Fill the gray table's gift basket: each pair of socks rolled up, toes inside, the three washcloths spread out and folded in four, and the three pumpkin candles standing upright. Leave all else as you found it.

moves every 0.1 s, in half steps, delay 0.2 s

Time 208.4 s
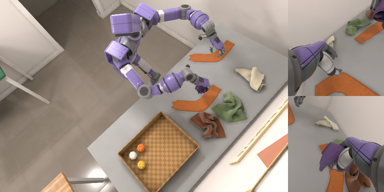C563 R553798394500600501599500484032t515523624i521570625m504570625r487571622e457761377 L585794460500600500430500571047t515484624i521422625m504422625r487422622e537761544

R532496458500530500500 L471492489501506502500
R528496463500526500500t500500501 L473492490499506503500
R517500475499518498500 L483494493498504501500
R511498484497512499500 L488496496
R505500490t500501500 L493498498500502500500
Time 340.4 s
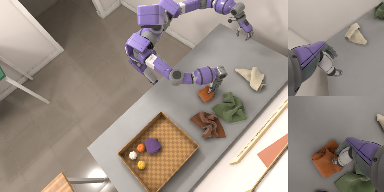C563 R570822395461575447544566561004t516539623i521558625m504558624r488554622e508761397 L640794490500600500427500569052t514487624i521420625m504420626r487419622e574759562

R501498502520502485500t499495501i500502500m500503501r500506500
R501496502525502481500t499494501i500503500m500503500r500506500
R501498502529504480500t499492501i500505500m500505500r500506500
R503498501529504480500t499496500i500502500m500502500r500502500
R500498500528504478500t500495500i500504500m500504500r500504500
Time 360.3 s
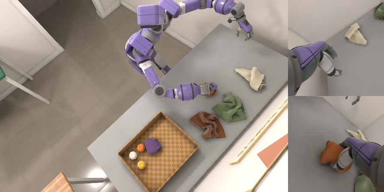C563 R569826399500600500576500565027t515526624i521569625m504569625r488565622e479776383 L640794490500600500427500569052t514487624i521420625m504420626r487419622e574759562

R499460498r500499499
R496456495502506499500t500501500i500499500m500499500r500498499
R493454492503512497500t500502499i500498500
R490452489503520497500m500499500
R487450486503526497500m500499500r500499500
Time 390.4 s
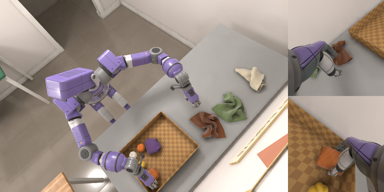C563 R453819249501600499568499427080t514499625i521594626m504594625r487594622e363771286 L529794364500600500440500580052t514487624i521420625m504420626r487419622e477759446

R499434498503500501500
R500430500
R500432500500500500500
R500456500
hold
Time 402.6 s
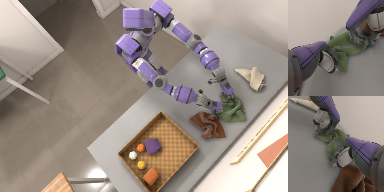C563 R573827362506600500599494489014t515532625i521561626m504560626r488562622e481770396 L596826384505600494439508579018t515471624i521439625m504437625r487438622e547770474

Rt499505500i500494500m500494500r500494500 Lt500496500i500505500m500504500r500505500
Rt500506500i500494500m500494500r500494500 Lt499496500i500506500m500504500r500505500
Rt500507499i500493499m500493499r500494500 Lt499496501i500506500m500504501r500505500
Rt500508499i500492498m500493499r500494500 Lt500496500i500506499m500504501r500505500
Rt501514496i499491497m500495497 Lt500495500i500506499m500504501r500505500
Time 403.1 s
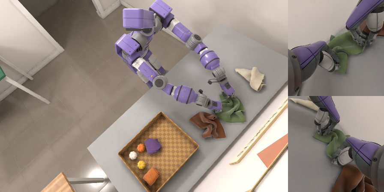C563 R573827363506600500599494489003t515535626i521554627m504553627r487552622e481770396 L596826384505600494439508579006t515466624i521447626m504444624r487445622e547770473

Rt502524492i498487495m501493496 Lt500494500m500505501r500506500
Rt503530488i498484493m501491495 Lt500494500m500505500
Lt500492499m500504500
Lt500491499
Ri494485494 Lm501500500
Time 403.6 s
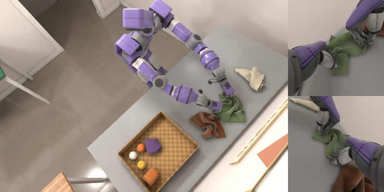C563 R573827362506600500599494489001t516536626i524552626m504552627r487547622e481770396 L595826384505600494439508579000t515462626i521452625m504452625r487453622e547770473

Lt502488496i499507498m501502499
Lt503478492i498511495m501506498
Lt503473489i498515493m500507497
Ri497484494
Lt504476490
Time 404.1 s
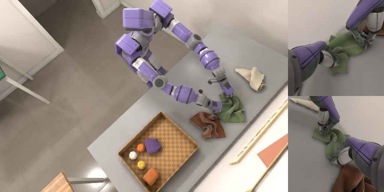C563 R573827362506600500599494489000t515536626i522552626m503551626r487547622e481770396 L595826384505600494439508579000t514458625i520450625m505454625r487454621e547770473

hold
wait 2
L501496504t503479491i499514494m501504498r500498501
L499484504t502488495i499508497m501501499r500496501
L497480505500500500500t501503499i499496500m500492501r500492500
L495484504497502499500t501502500i498499500m500496501r500496500
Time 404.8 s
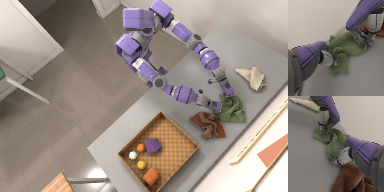C563 R573827362506600500599494489000t515536626i521552626m503551626r487547622e481770396 L595825385505600494439507579000t514455625i524451625m503454625r487454621e547770474

L492492503t501506500i500492501m500492501r500493500
L490500501497502497500t501503500i500498500m501497500r500497500
L490504501497504497500t501507500i499494499m501492500r500492500
L490504501495504497500t500502500i499500499m500498500r500498500
L492502501495502497500t500506500i500494500m500494500r500494500
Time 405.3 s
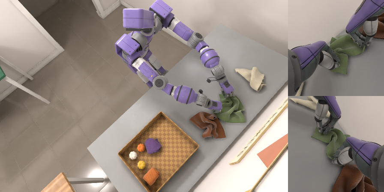C563 R573827362506600500599494489000t515536626i521552626m503551626r487547622e481770396 L593823385506599492440510579001t515461624i521444626m504445625r487445621e550771478

L490502501495502497500t500502500i500498500m500498500r500498500
L490502501497504497500t500507500i500493500m500493500r500493500
L490502501497504497500t500502500i500498500m500498500r500498500
L490502501495504497500t500507500i500493500m500494500r500494500
L490504501t500502500i500498500m500498500r500498500
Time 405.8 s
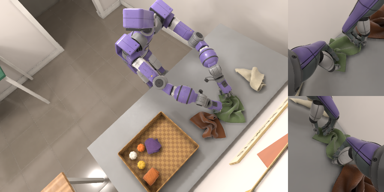C563 R573827362506600500599494489000t515536626i521552626m503551626r487547622e481770396 L591823386509599488443515581016t515468624i521438625m504437625r487437621e552775483

L492508501497502499500t500507500i500493500m500493500r500493500
L494512500t500502500i500498500m500498500r500498500
L496522501t500507500i500494500m500494500r500494500
L498526501503500503500i500495500m500495500r500495500
L498522501t500505500
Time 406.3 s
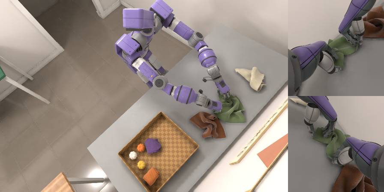C563 R573827362506600500599494489000t515536626i521552626m503551626r487547622e481770396 L589825386510598486444518581029t515475624i521431625m504431625r487431621e552778485

Lr500497500
Lt501503500
Lt501504501
Lt501505501r500499501
Lt501502501i500502500m500502500r500501501
L500508500t501495499i500504499m500502499r500507500
Lt501488498i500508499m500504499
L499508498499500498500t502481495i500511498m500506498
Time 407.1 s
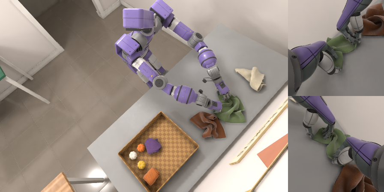C563 R573827362506600500599494489000t515536626i521552626m503551626r487547622e481770396 L589827386509599487444516582035t514477624i521427625m504427625r487426622e551778484

Lt502483496i500510498m500506499r500503500
Lt501488496i500508498m500506499r500504500
L501502497i500505499m500505500r500505500
Lt500495499i500505499m500504500r500505500
L499500498497500499500t500495499i499505499m500503500
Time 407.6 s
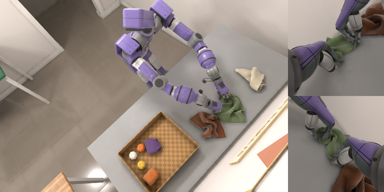C563 R573827362506600500599494489000t515536626i521552626m503551626r487547622e481770396 L588828386510599487445516582005t517457620i521440623m504435623r487434622e551779484

Lt500494499i499506499m500503500r500503500
L500502500497500497500t500493498i500507498m500504500r500503500
L502502499495500497500t501492498i500508498r500503500
L500504500495500497500t501491497i500509497m500503499r500503500
L500502500497500497500i499510497m500503499r500503500
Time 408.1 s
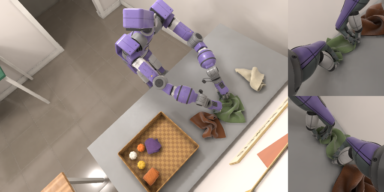C563 R573827362506600500599494489000t515536626i521552626m503551626r487547622e481770396 L588828385511598485445519581000t516456620i521440624m504441624r487441622e551780485

L500504500497500497500t500491496m500503499
L500504500495500497500e506500506
Lt501490496i500511497m500503499r500501500e504500507
L502502499497502499500
Lr500501500
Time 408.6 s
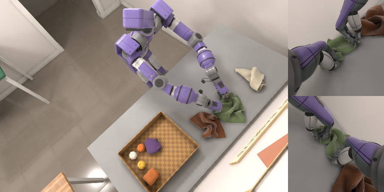C563 R573827362506600500599494489000t515536626i521552626m503551626r487547622e481770396 L588828385513597481445523580000t516456621i520441624m504442623r487444621e551781487

L500504500500500500500t501489495i499511496m501503499r500501500
L500504500
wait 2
R500496500 L502498499
R500490500 L502490499503502501500
R500478500499498498500 L503478501505506503500
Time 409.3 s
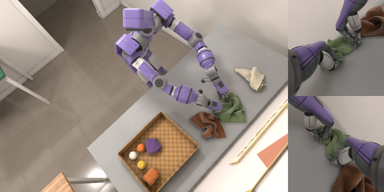C563 R573827362506600500599494489000t515536626i521552626m503551626r487547622e481770396 L588828385514597480446525580000t516456621i521441625m504443623r488446621e552781487

R498466501 L503464501505508503500
R497454503500496500500t503528489 L503452503506510504500
R495446504500496500500 L502446506508514504500
R493442504500494500500e480476477 L503440509508516504500
R487438504500494500500 L503436514508516504500
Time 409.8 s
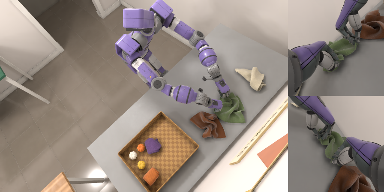C563 R573820363506600499599494490000t515537626i521552626m503551626r487547622e478769393 L589821385511598483450520584000t517456621i521441625m504444623r488446621e554777487

R483432506500492500500 L503430520508516504500
R480428509501492502500 L500426525508518504500
R480426509501492502500 L501426529507520502500
R478426510501492502500 L501424529507520502500e521458518
R478428510501492502500 L502424531507520502500e520454514
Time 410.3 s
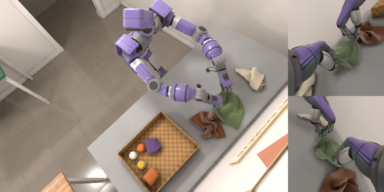C563 R569804364506600499600494496000t515538626i521552626m503551626r487547622e473763387 L589804390506599488462513592000t517456621i521441625m504444623r488446621e559768490

R478426510501492502500 L501424529508520504500
R480426509501490502500 L501426529506518504500m500502500
R477428508501490504500 L503426528508518504500
R480436509501492504500 L503434527507518502500t500488495i500511496r500501500
R483446506501494502500 L501444521505516503500m500503499
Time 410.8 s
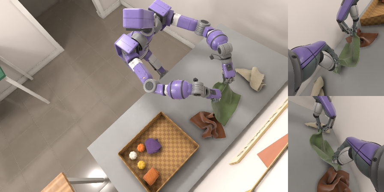C563 R564784366505600500600495503000t515538626i521552626m503551626r487547622e469756383 L589785398502600493479508597000t517456621i521441625m504444623r488446621e564757494

R489460504 L501458516504510501500
R492474503500498500500 L499472509503506501500i499512496
R496488501501498502500 L499488504
Lt500488495
hold
